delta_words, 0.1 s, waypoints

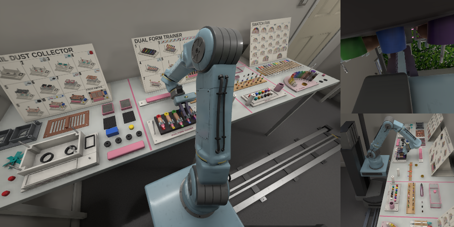R 70 430 381, 34 42 -84, 93 1 38, 14. Base. Camera 501, 0 75 66, 100 0 0

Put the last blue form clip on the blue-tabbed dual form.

R down 5 tipaway 0 close 10 B500500500
